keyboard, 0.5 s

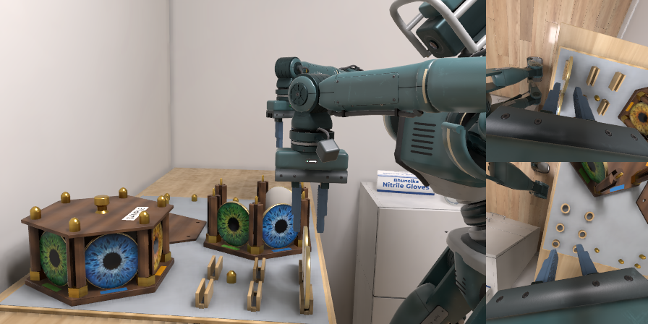R 126 168 1333, 1 100 -1, -91 0 -41, 36. L 109 224 741, 0 100 0, -100 0 9, 26. Base. Camera 373, 0 17 99, 100 -1 0

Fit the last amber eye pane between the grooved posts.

L> f15 s2
